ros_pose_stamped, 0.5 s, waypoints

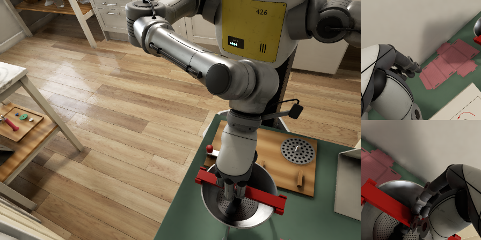R 639 217 176, 2 1 -100, 99 16 2, 9, tips 17 39 133, 25 63 135, 7 65 134, -11 44 68. L 448 503 338, 0 0 -100, -100 0 0, 104, tips 9 10 133, 25 -112 135, 6 -113 135, -11 -113 131. Base. Camera 860 300 676, -47 -46 -75, -57 81 -14
right_pose: {position: {x: 0.6395, y: 0.2172, z: 0.1764}, orientation: {x: 0.648, y: 0.762, z: 0.008, w: 0.003}}
right_gripper: {position: 0.0089}
right_thumb: {thumb_x: 0.0168, thumb_y: 0.0391, thumb_z: 0.1330}
right_index: {index_x: 0.0252, index_y: 0.0629, index_z: 0.1345}
right_middle: {middle_x: 0.0072, middle_y: 0.0654, middle_z: 0.1343}
right_ring: {ring_x: -0.0107, ring_y: 0.0439, ring_z: 0.0679}
left_pose: {position: {x: 0.4475, y: 0.5034, z: 0.3385}, orientation: {x: 0.707, y: -0.707, z: 0.000, w: 0.001}}
left_gripper: {position: 0.1037}
left_thumb: {thumb_x: 0.0088, thumb_y: 0.0099, thumb_z: 0.1331}
left_index: {index_x: 0.0249, index_y: -0.1125, index_z: 0.1348}
left_middle: {middle_x: 0.0065, middle_y: -0.1126, middle_z: 0.1353}
left_ring: {ring_x: -0.0114, ring_y: -0.1133, ring_z: 0.1313}
base: {forward: 0.0000, left: 0.0000, turn_left: 0.000}

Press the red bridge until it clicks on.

right_pose: {position: {x: 0.6393, y: 0.2174, z: 0.1740}, orientation: {x: 0.648, y: 0.762, z: 0.003, w: 0.002}}
right_gripper: {position: 0.0000}
right_thumb: {thumb_x: 0.0178, thumb_y: 0.0511, thumb_z: 0.1300}
right_index: {index_x: 0.0245, index_y: 0.0576, index_z: 0.1330}
right_middle: {middle_x: 0.0069, middle_y: 0.0591, middle_z: 0.1327}
right_ring: {ring_x: -0.0106, ring_y: 0.0451, ring_z: 0.0618}
left_pose: {position: {x: 0.4492, y: 0.5042, z: 0.3378}, orientation: {x: 0.707, y: -0.707, z: 0.000, w: 0.002}}
base: {forward: 0.0001, left: 0.0002, turn_left: 0.000}
